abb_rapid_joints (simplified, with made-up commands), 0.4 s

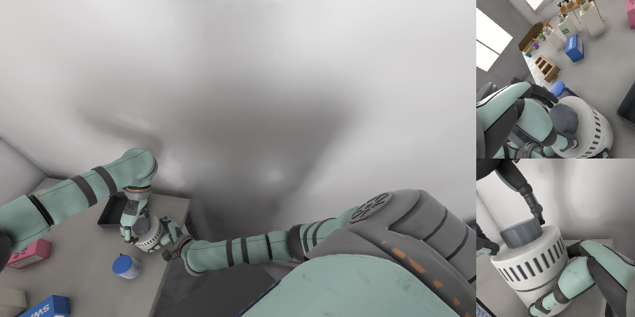R joints 16 14 -62 87 115 48 -36, 409 62 827, 43 80 -42, 88 -47 0, 81, tips 13 -9 104, 18 86 105, 4 85 106. L joints 76 18 -83 68 145 -139 -106, 413 76 913, 0 0 -100, 71 -71 0, 61, tips 13 -2 104, 18 -76 105, 3 -76 105. Torso joints 333. Base. Camera 83 -44 1461, 55 -38 -75, -54 -84 2
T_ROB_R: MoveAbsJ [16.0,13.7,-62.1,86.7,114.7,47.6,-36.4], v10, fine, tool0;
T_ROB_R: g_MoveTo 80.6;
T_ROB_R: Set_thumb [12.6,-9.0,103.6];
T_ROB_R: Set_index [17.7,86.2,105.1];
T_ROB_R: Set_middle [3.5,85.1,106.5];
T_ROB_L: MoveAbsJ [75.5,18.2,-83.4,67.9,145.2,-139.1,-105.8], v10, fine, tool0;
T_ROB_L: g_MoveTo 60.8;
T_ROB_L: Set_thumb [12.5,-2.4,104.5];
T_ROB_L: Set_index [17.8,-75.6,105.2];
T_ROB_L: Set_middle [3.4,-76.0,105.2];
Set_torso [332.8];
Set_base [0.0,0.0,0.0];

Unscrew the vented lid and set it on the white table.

T_ROB_R: MoveAbsJ [16.0,13.8,-62.1,86.7,114.7,47.7,-36.5], v10, fine, tool0;
T_ROB_R: g_MoveTo 66.9;
T_ROB_R: Set_thumb [13.3,36.1,103.6];
T_ROB_R: Set_index [17.3,60.7,108.1];
T_ROB_R: Set_middle [3.1,63.2,105.5];
T_ROB_L: g_MoveTo 45.7;
T_ROB_L: Set_thumb [12.6,-10.5,104.5];
T_ROB_L: Set_index [17.7,-66.3,105.2];
T_ROB_L: Set_middle [3.5,-67.6,105.2];
